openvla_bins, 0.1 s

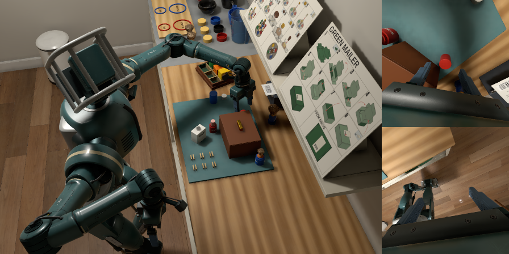R -101 291 1276, 4 69 73, -4 73 -68, 110. L 231 -90 1882, 12 74 66, 75 -50 43, 68. Base. Camera 2242, -4 -69 -73

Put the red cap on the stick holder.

128 128 128 128 128 128 255 128 128 129 128 128 128 158 128 128 128
